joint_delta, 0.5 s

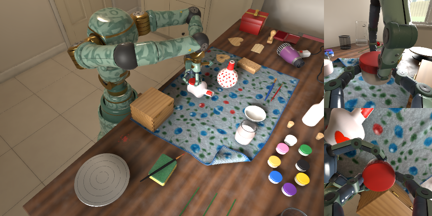R joints 122 4 -103 70 115 -87 104, 455 54 910, 0 0 -100, 76 -65 0, 33, tips 0 -21 96, 0 22 96. L joints 105 59 -119 121 -77 -24 -112, 453 55 895, 58 -81 0, -81 -58 0, 29, tips 0 19 95, 0 -21 96. Torso joints 228. Camera 751 -527 1463, -41 52 -75, 79 62 0

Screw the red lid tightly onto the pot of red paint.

R516497475502524518704485t500531483i500460474 L500500500500504499496483t500471485i500541471
